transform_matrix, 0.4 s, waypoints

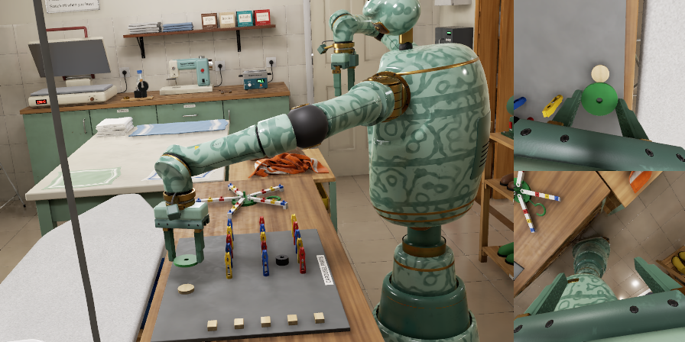R 298 -159 329, 0 0 -100, 0 -100 0, 110. L 366 679 80, 0 1 -100, 97 23 0, 56. Base. Camera -384 1638 598, 48 -84 -27, -87 -48 -7
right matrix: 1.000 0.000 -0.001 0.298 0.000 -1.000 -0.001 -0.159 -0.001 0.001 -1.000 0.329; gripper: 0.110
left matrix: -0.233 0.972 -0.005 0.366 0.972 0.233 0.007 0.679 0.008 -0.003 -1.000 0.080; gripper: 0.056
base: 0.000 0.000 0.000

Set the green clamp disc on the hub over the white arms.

right matrix: 1.000 0.000 -0.001 0.299 0.000 -1.000 0.000 -0.159 -0.001 0.000 -1.000 0.328
left matrix: -0.232 0.973 -0.008 0.408 0.973 0.232 0.002 0.547 0.004 -0.007 -1.000 0.103; gripper: 0.047
